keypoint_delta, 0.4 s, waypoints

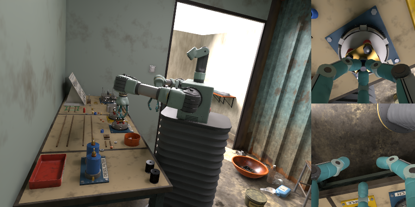R 48 422 1517, -1 100 0, -44 0 -90, 50, tips 0 -33 147, 28 16 147, -28 16 147. L -193 449 1303, 0 100 0, -33 0 95, 8, tips 0 12 146, 11 -5 145, -10 -5 146. Base. Camera 550, 3 24 97, 99 -13 0

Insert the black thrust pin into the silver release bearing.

R500500500502500505498501497t500500500i500500500m500500500 L498502500502499493497499508t500492496i492505496m509505495 B500500500
